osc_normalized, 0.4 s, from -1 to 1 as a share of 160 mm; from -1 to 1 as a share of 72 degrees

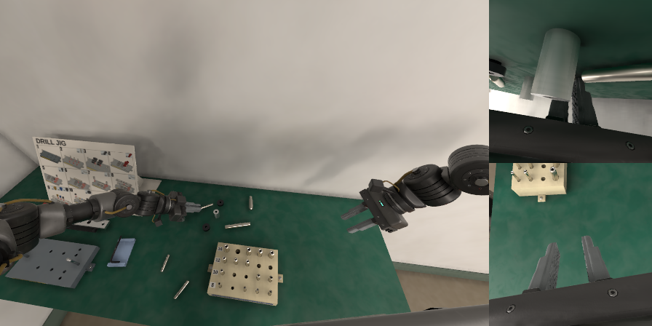R 350 -330 210, 0 58 -82, 100 0 0, 30. L 549 160 16, 23 -72 -66, 95 31 0, 7. Base. Camera 130 -6 727, 68 -5 -73, -8 -100 0

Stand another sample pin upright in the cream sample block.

[0.000, 0.000, 0.000, 0.000, 0.000, 0.000, 0.46, -0.261, -0.138, 0.412, 0.071, 0.163, 0.036, 1.00, 0.000, 0.000, 0.000]
